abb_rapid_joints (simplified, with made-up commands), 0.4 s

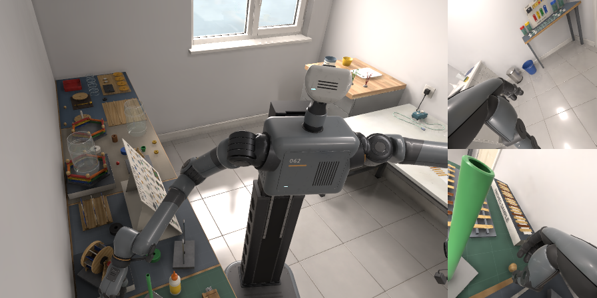R joints -34 31 28 98 43 -41 0, 287 -650 46, 5 -3 -100, 87 -49 6, 25, tips 17 26 123, 25 67 125, 6 68 125, -13 40 67. L joints 50 91 -55 111 -122 67 -108, 544 340 271, 0 1 -100, -87 -50 0, 96, tips 17 13 122, 29 -106 123, 6 -107 125, -18 -107 121. Torso joints 771. Base. Camera 871 -408 1143, -79 12 -61, 11 99 6
T_ROB_R: MoveAbsJ [-33.8,31.3,27.6,97.5,42.8,-40.7,0.0], v10, fine, tool0;
T_ROB_R: g_MoveTo 25.2;
T_ROB_R: Set_thumb [17.0,25.8,123.2];
T_ROB_R: Set_index [25.4,67.3,124.6];
T_ROB_R: Set_middle [5.6,67.7,124.5];
T_ROB_R: Set_ring [-13.1,40.0,66.5];
T_ROB_L: MoveAbsJ [50.1,91.1,-54.5,110.6,-121.9,66.8,-107.9], v10, fine, tool0;
T_ROB_L: g_MoveTo 96.0;
T_ROB_L: Set_thumb [16.9,12.6,122.0];
T_ROB_L: Set_index [29.1,-106.0,123.5];
T_ROB_L: Set_middle [5.6,-106.9,124.6];
T_ROB_L: Set_ring [-18.0,-107.0,121.0];
Set_torso [771.2];
Set_base [0.0,0.0,0.0];

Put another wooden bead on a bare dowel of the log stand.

T_ROB_R: MoveAbsJ [-32.3,30.4,27.1,96.0,40.7,-40.2,1.2], v30, fine, tool0;
T_ROB_R: g_MoveTo 25.6;
T_ROB_R: Set_thumb [17.1,25.9,123.3];
T_ROB_R: Set_index [25.5,67.2,124.6];
T_ROB_R: Set_middle [5.6,67.9,124.5];
T_ROB_R: Set_ring [-13.3,40.0,66.6];
